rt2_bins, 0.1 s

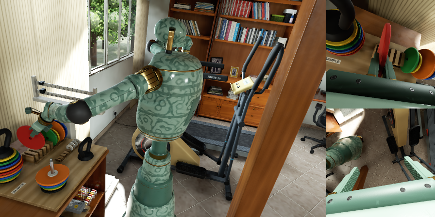R 85 -597 465, 0 0 -100, 0 -100 0, 110. L 545 425 210, 61 9 -79, 25 -96 9, 10. Base. Camera -352 1074 853, 29 -87 -41, -92 -37 12

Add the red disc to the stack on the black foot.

0 128 128 128 128 128 128 0 121 128 135 116 118 142 255 128 128 128
